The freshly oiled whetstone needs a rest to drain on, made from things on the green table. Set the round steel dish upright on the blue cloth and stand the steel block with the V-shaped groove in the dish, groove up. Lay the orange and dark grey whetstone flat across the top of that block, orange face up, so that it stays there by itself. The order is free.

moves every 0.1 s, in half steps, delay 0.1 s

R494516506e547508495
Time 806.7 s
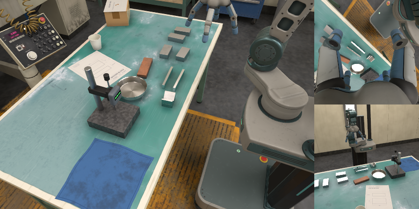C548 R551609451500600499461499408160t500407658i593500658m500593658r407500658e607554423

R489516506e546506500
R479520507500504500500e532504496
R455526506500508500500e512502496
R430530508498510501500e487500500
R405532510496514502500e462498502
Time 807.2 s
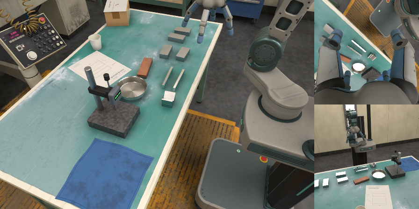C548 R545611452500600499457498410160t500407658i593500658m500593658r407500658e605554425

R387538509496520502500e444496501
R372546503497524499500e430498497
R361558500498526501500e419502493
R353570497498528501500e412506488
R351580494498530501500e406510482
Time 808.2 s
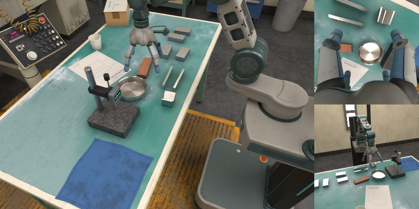C548 R480648449500600495420497440160t500407658i593500658m500593658r407500658e540563428

R434584479507520501500e466508454
R449570482507516501500e482502458
R463554486505512502500e498492462
R476534493503508501500e511480469
R486516499e523470479
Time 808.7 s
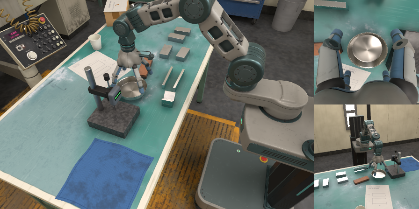C548 R468666444500600499412500452160t500407658i593500658m500593658r407500658e523575422

hold
hold
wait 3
R492502502
R490502503
R488504504
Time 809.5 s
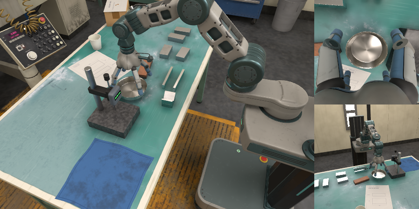C548 R466668443500600500412500453160t500407658i593500658m500593658r407500658e522576421

hold
hold
hold
R490518503
R486534503
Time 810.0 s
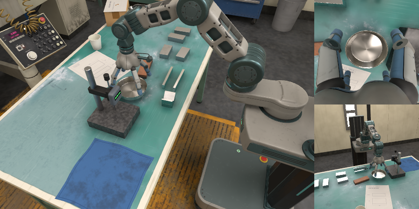C548 R466668443500600500412500453160t500407658i593500658m500593658r407500658e521576421

R486546503
R490546503
R493540504
R493530504
R495518503
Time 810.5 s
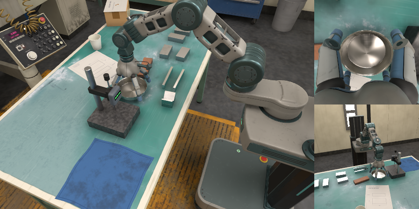C548 R465679443500600500412500453160t500407658i593500658m500593658r407500658e518581422

hold
hold
hold
Rt500506500i494500500m500494500r506500500
Rt500512500i488500500m500488500r512500500
Rt500512500
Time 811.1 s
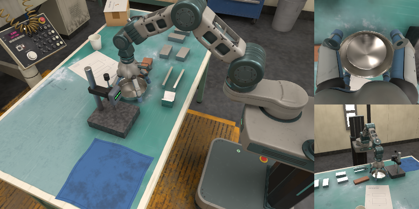C548 R465680443500600500412500453160t500410658i590500658m500590658r410500658e517582423

Rt500511499i489500499m500489499r511500499
Rt500499500i499500501m500500501r502500501
Rt500504502i490500504m500491503r511500504
Rt500511504i479500505m500480505r521500505
Rt500515503i474500504m500476504r526500505
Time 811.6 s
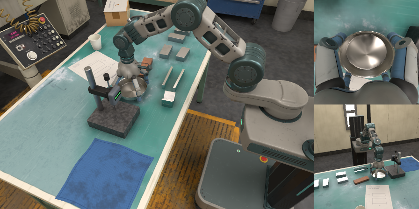C548 R465680443500600500412500453144t500419658i583500658m500582659r416500658e517582423

R493500504
R492488502
R492468502
R497440499
R508420494
R529418478
